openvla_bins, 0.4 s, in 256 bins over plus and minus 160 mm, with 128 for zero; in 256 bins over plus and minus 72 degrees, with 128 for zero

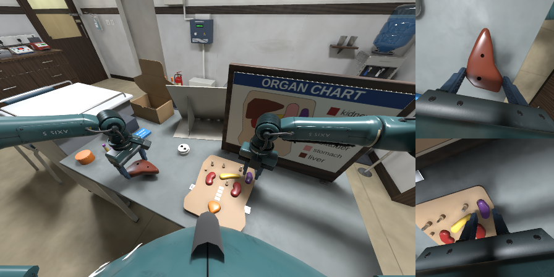R 160 129 511, -2 77 64, 89 30 -33, 33. L -278 109 538, 0 74 67, -38 62 -69, 81. Base. Head 0 42. Camera 494, 0 -74 -67

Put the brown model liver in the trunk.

130 113 112 128 128 128 169 135 107 109 128 128 128 175 128 128 128 128 128
